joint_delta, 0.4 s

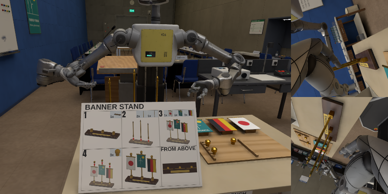R joints -10 53 20 88 -53 100 -76, 407 -427 293, 23 91 33, -10 36 -93, 104, tips 9 -10 133, 25 112 135, 7 113 135, -11 113 131. L joints 9 68 -46 115 -34 38 0, 439 159 165, 65 -68 -35, 71 70 -6, 27, tips 14 -20 134, 16 -80 136, 7 -47 80, -11 -43 71. Torso joints 788. Base. Camera 1481 -293 509, -94 15 -31, 15 99 2

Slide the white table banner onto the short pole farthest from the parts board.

R501500499499500500500500 L289523634510563416421487t500493500i501510499m500500500r500500500 B500500500
